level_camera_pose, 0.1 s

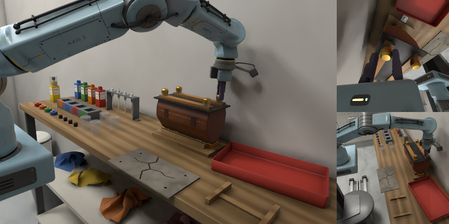R 184 162 770, 0 100 1, -5 1 -100, 34. Base. Camera 350, 1 28 96, 100 -5 0
R546540442500600501495501400034 B500500500

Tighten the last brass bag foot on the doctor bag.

R546541443500600501495501400034
